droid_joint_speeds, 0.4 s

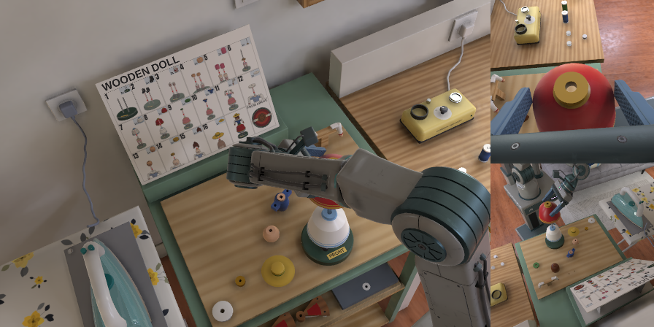R joints -13 15 2 107 -44 88 -49, 460 -56 346, -17 -75 -63, -98 21 0, 93. Torso joints 492. Camera 71 355 1201, 50 -28 -82, -60 -79 -10

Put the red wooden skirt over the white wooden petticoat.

[0.00, 0.14, 0.00, 0.15, -0.02, -0.21, 0.21, 0.20, 0.000]
